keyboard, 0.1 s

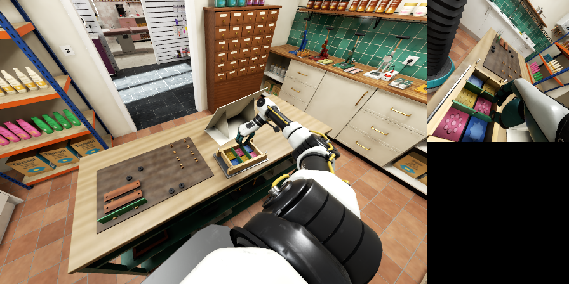R 169 587 558, -8 100 5, -95 -6 -31, 16, tips 15 31 125, 23 63 125, 7 62 125, -10 40 65, -21 39 58. Base. Head -40 46. Camera 693, 0 72 69, 100 0 0

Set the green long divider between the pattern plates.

> a22 r1 s1 k1 e7 little -1 0 1
